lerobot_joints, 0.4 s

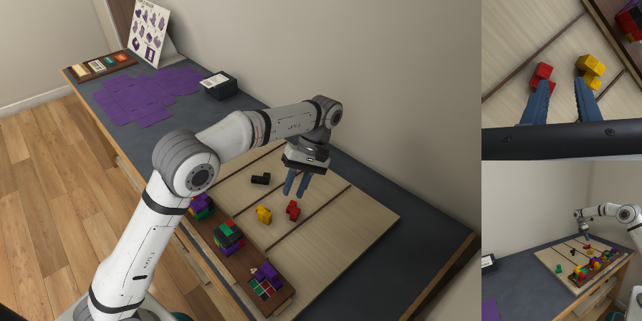R joints 15 35 70 -5 103 122, 558 -152 110, -48 3 -87, -59 72 36, 28. Torso joints 289. Camera 88 -397 725, 54 49 -69, 62 -78 -6
{"j1.pos": 14.8, "j2.pos": 34.9, "j3.pos": 70.4, "j4.pos": -5.4, "j5.pos": 103.3, "j6.pos": 122.1, "grip.pos": 26, "t1.pos": 289.4}

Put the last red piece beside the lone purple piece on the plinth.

{"j1.pos": 11.5, "j2.pos": 37.9, "j3.pos": 65.7, "j4.pos": -9.9, "j5.pos": 104.5, "j6.pos": 154.8, "grip.pos": 26, "t1.pos": 289.4}
